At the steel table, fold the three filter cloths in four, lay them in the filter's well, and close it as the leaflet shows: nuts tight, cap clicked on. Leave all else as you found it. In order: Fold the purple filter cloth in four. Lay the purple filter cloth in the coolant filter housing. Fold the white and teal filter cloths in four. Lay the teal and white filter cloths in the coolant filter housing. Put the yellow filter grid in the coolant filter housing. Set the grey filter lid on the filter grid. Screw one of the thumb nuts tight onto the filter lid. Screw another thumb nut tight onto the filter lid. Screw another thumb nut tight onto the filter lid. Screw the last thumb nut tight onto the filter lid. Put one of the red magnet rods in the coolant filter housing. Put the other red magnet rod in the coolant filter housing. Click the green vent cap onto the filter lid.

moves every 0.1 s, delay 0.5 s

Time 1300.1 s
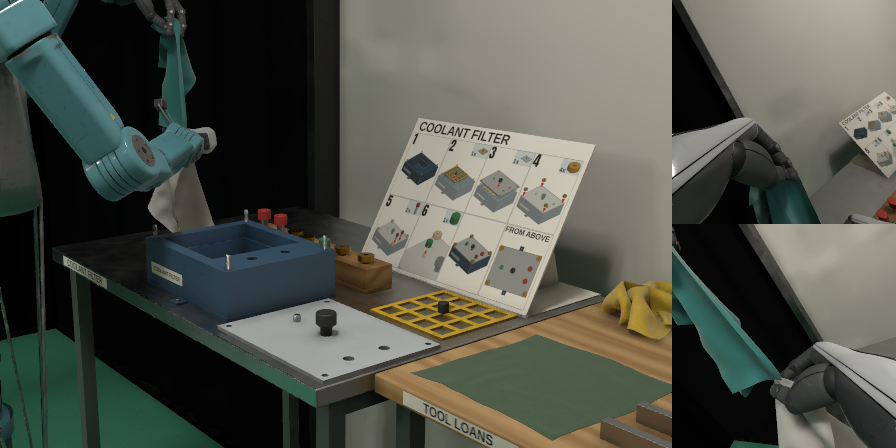C514 R419581736440524576578499562000t523549621i521560626m505544620e417570613 L417524735551585488420542458000t509453622i519465618m504442629e328547753

hold
hold
hold
L497495502
R501508495 L491493509497500499500
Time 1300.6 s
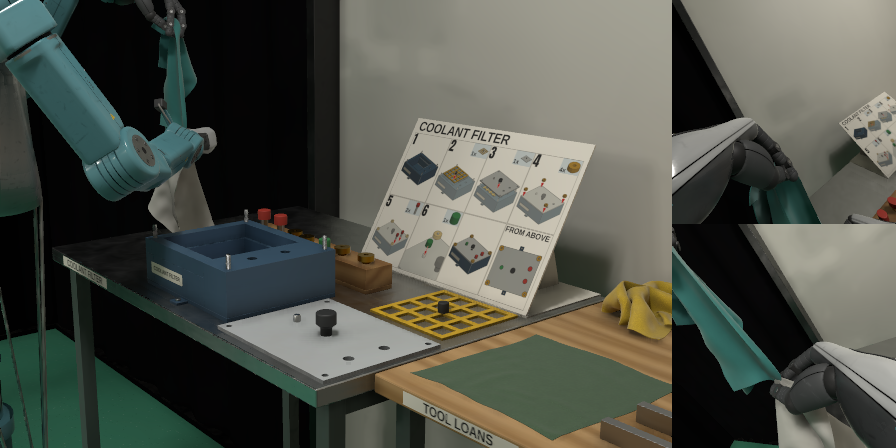C514 R419581736440524576578499562000t523549621i521560626m505544620e417570613 L417524735551585488420542458000t509453622i519465618m504442629e328547753

R503507491 L485492517494501499500
R505508489 L483494520493502499500
R506509488 L483498520493502498500
R506507488 L484502520493502498500t509477489
R506507487 L484505520493502499500
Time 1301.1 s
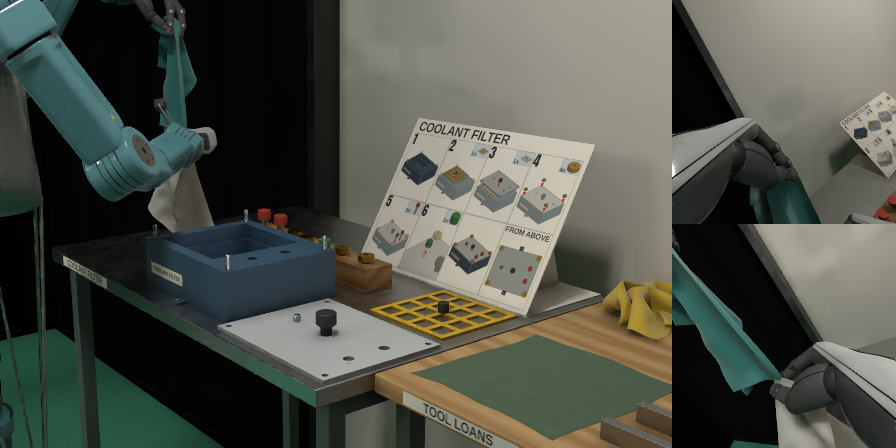C514 R419581736440523576578499562000t523549621i521560626m505544620e417570613 L417524736551585488420542458000t509453622i519465618m504442629e328547754

R506507487 L484507519493502499500
R506507487 L484509518493502499500
R507506487 L485512518493502499500
R507506487 L486514518493502499500
R508505487 L486516518493502499500
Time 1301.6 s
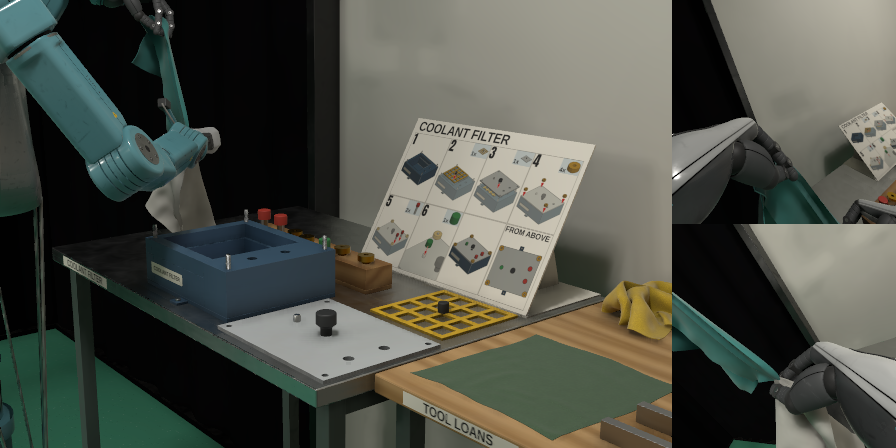C514 R421581731440524576578499562000t523549621i521559626m505544620e419569609 L409525745553581474419538455000t509452622i520464618m504441629e317549756

R508505487 L487518517493502499500
R509504486 L488520516493501499500
R509504487 L489520514494501500500
R506504490t496522488 L492513510496501500500
hold
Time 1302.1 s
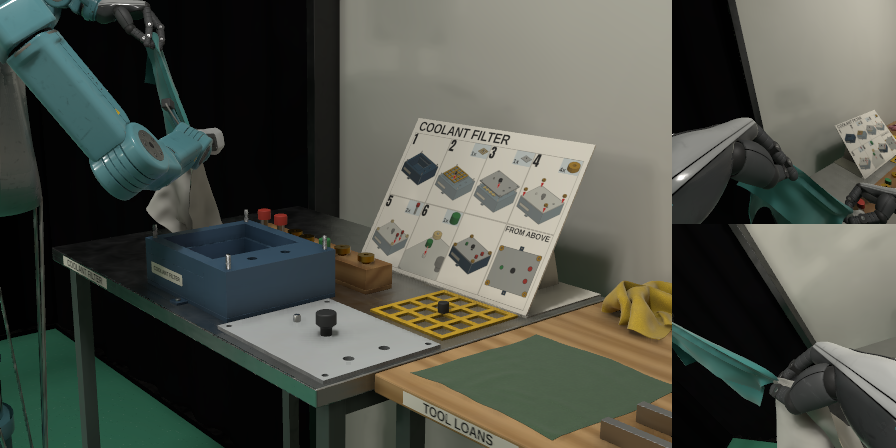C514 R424580726439524576578499562000t523548621i521559626m505544620e422567604 L402532752553575461418534454000t510451622i520464619m504441630e305554754

hold
hold
hold
hold
hold
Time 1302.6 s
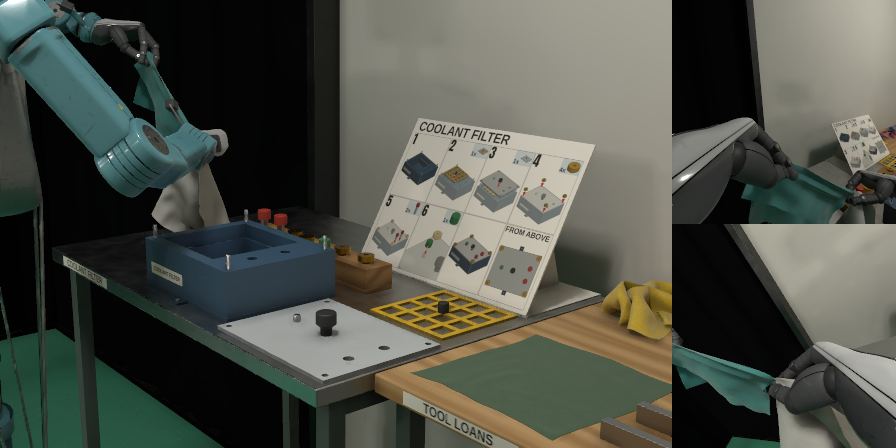C514 R426581723439525576578500563000t524548621i520558626m505544620e425565600 L398541757553569451417531453000t510451622i520463619m504440630e297558750

R507503492 L494510507498500500500
R509502488 L492521510494501500500
R509501486 L491527511493502500500
R509502486 L492529509493502500500
R509501487t494524487 L494531507493502500500
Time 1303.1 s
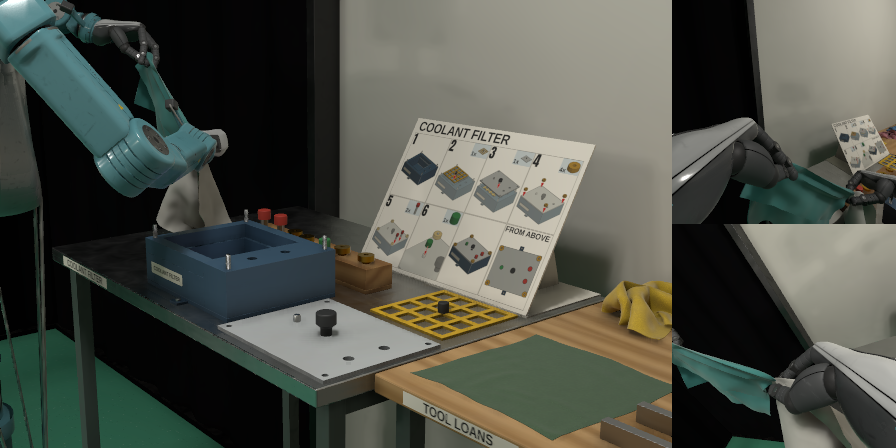C514 R426581723439524576578500563000t525548621i520558626m505544620e425565600 L398541757553569451417531453000t510451622i520463619m504440630e297559750

R509500487 L495533505492502500500
R509499487 L496534503492502500500
R509499487 L497534501493502500500
R509498487 L499536500493502500500
R509498487 L500536498493502500500
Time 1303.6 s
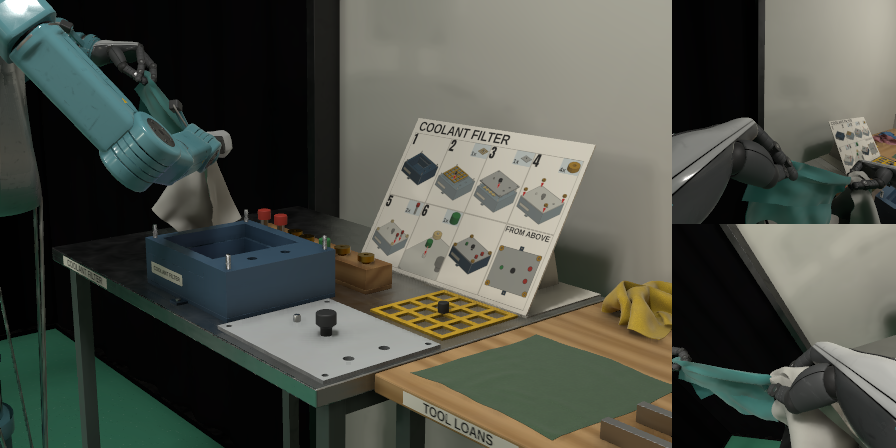C514 R428581719439525575578500563000t526547622i520555626m505543619e428562597 L396550759553564444416528453000t510451622i520463619m504440630e294562746

R510498487 L501537496492502500500
R510497487 L502538494492502500500
R510496487 L503538492493502500500
R510496488 L504536491494502500500
L501524494496502501500
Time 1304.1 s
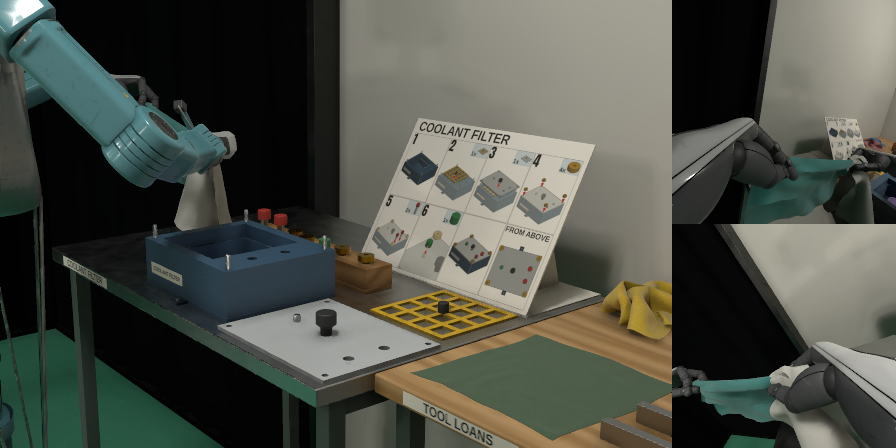C514 R431580713439525575578500563000t525547622i520555626m505542619e430560592 L396568759552553433415523452000t510450621i520463619m505440630e295568739

R506497495
L496505501
hold
hold
hold
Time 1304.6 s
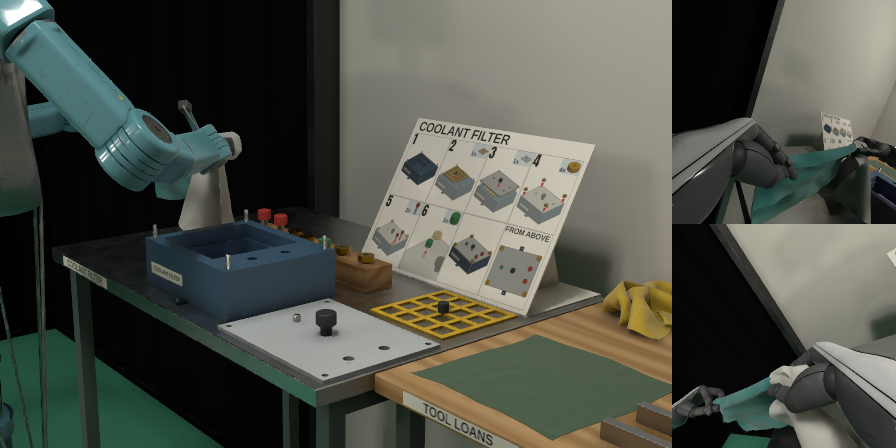C514 R434580708439525575578501563000t525547622i520555625m505542619e429560588 L399585754551542425414519453000t510450621i520463619m505440630e300572733

hold
hold
hold
hold
hold
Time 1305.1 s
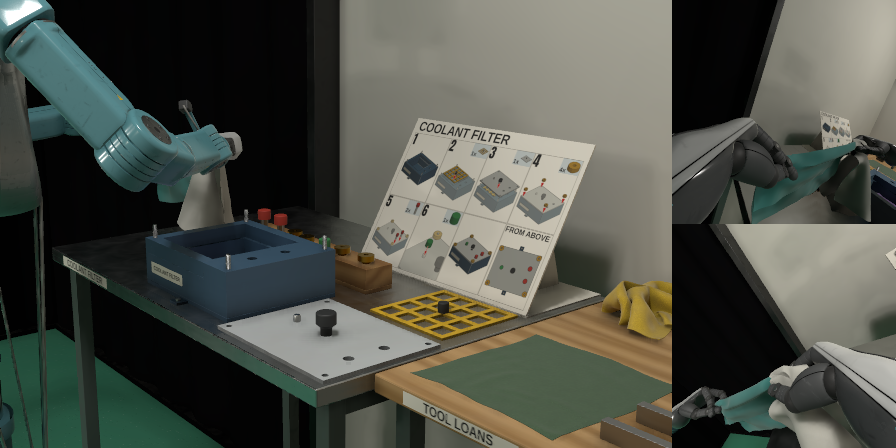C514 R434580708439525575578501563000t525547622i520555625m505542618e429560587 L399585754550541424414519453000t510450621i520463619m505440630e301573732

hold
hold
hold
hold
hold
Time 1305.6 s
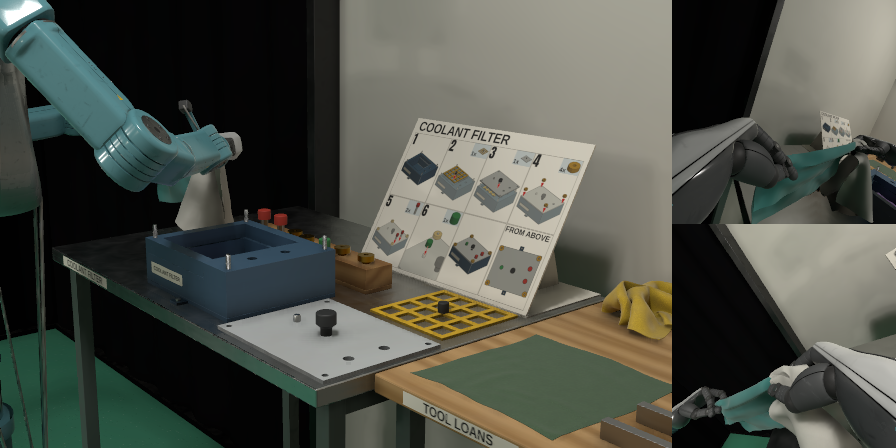C514 R434580708439525575578501563000t525547622i520555625m505542618e429560587 L399585754550542424414519453000t510450621i520463619m505440630e301573732

hold
hold
hold
hold
hold
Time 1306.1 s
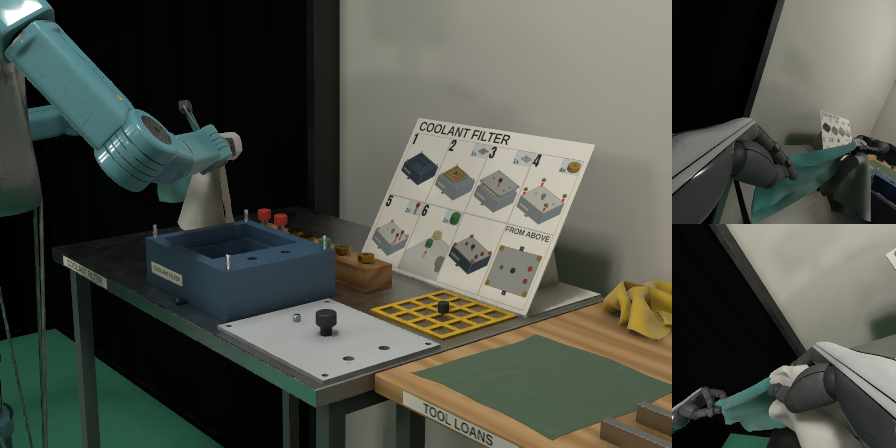C514 R434580708439525575578501563000t525547622i520555625m505542618e429560587 L399585754550542424414519453000t510450621i520463619m505440630e301573732

hold
hold
hold
R503491498 L498509498
R502485498 L499513495
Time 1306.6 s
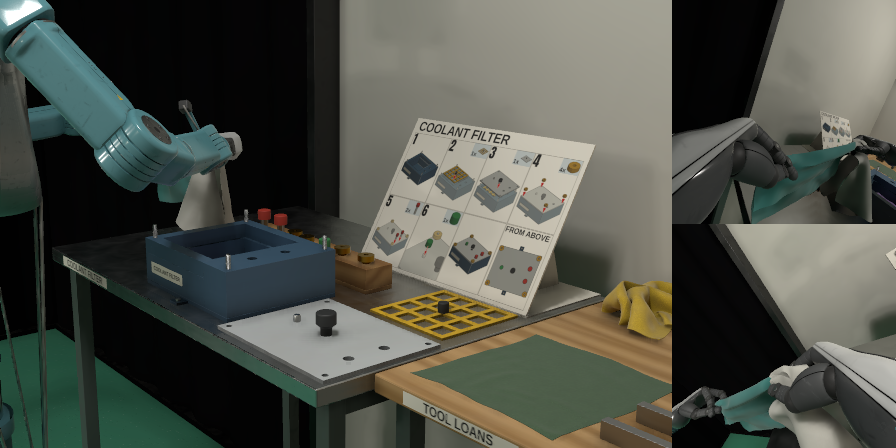C514 R434580708439525575578501563000t525547622i520555625m505542618e429560587 L399585754550542424414519453000t510450621i520463619m505440630e301573732

R501482498e511488494 L499515494
R500481498e504494495 L498515494
R499481499 L498515494
R499480499 L499514493
R499481499m500502502 L500515491
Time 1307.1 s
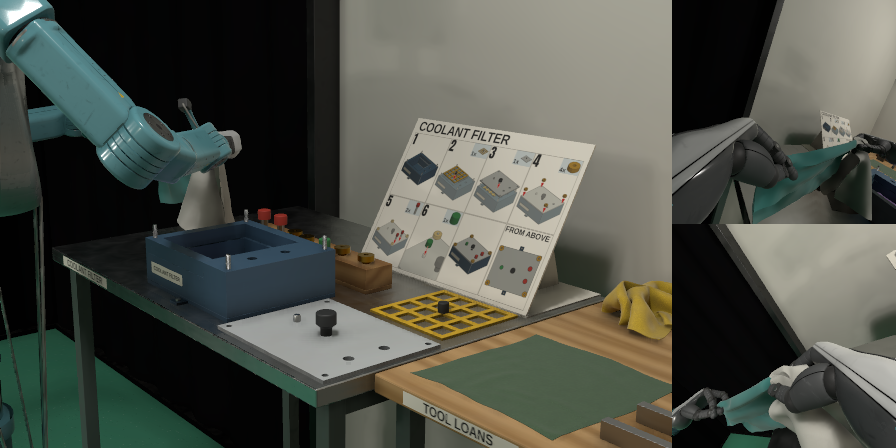C514 R434578708439525575578501563000t525547622i520555625m505542618e429559587 L399587753550542424414519453000t510450621i520463619m505440630e301573732

R500480499 L501514490
R500480499 L501514489
R500480499 L502513488
R500480499m500502502 L502512487
R500479500 L503511487
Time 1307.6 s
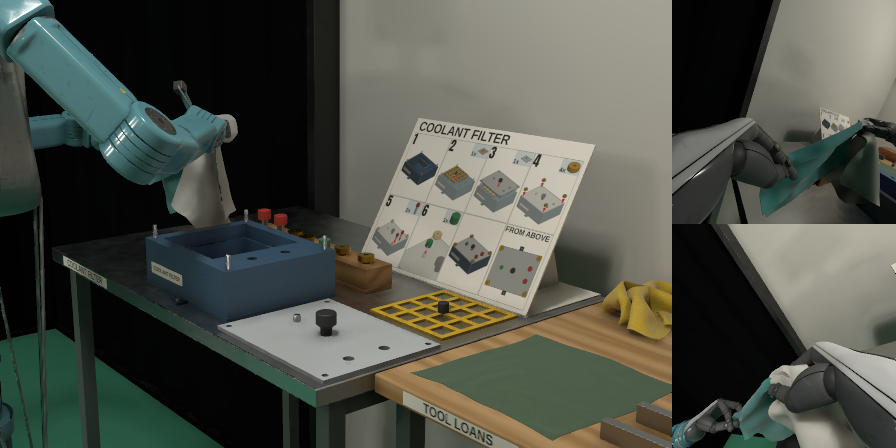C514 R432572708439526575578501563000t525548622i519555625m505542618e431557586 L400591750550541424414519453000t510450621i520463619m505440630e302574729

R499478500 L504511485
R499479499i500477489 L505511484
R499479499 L505510483
R499478499 L505509482
R499477500 L506507481
